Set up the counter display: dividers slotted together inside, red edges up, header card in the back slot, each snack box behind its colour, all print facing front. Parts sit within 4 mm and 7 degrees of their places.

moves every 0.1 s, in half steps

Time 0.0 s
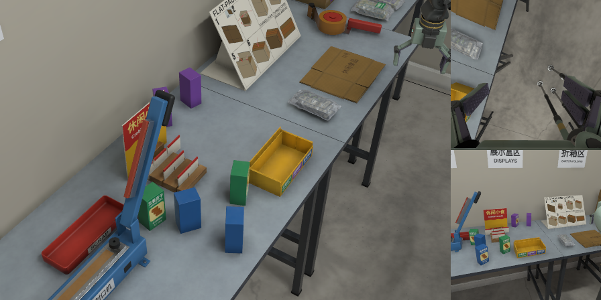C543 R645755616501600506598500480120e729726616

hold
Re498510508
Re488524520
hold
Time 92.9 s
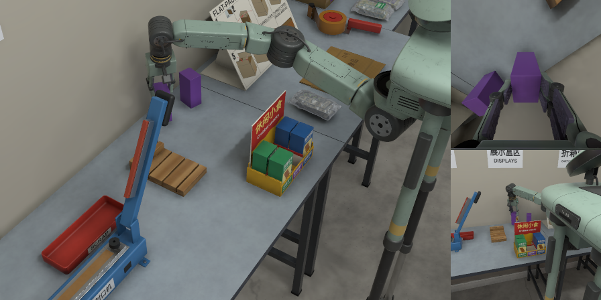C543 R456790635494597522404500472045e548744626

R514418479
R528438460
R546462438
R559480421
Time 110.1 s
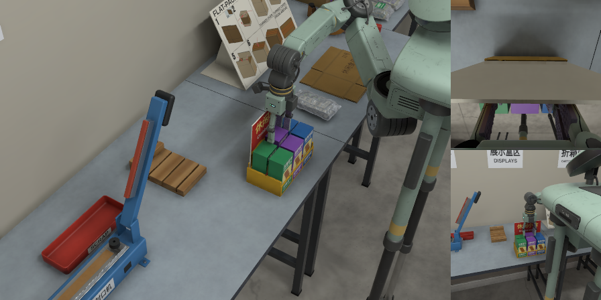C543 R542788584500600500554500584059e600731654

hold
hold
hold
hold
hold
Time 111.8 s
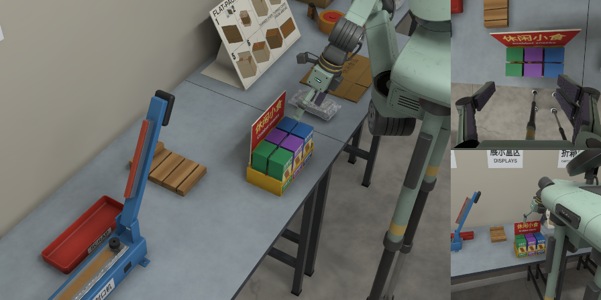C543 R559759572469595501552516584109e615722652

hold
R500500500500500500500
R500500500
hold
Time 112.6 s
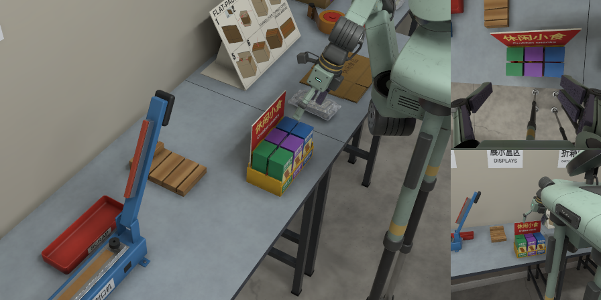C543 R559759572469595500552517584112e615722652

hold
hold
hold
hold
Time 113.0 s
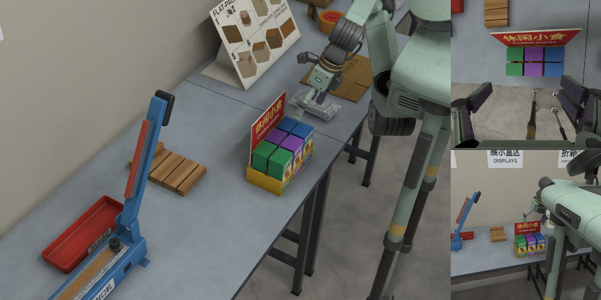C543 R559759572469595500552517584112e615722652

done
